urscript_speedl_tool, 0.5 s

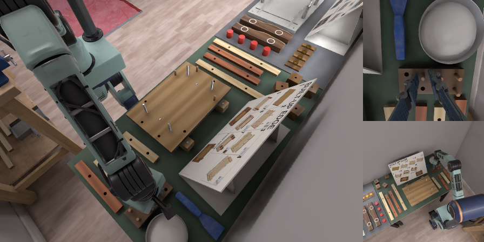R -115 657 92, 0 100 0, -43 0 -90, 26. Base. Camera 706, -4 87 49, 100 5 0

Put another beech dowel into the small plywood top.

speedl(in_tool([0.000, 0.000, 0.000, 0.00, 0.01, 0.00]), a=5)
rq_move(255)
set_base([0.000, 0.000, 0.000])
